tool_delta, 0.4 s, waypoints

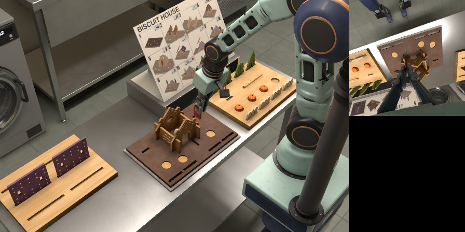R 90 997 1059, -14 98 16, -74 0 -67, 7. Base. Camera 1196, 0 70 71, 100 0 0

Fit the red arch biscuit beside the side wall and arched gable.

R520508563499501497501 B500500500
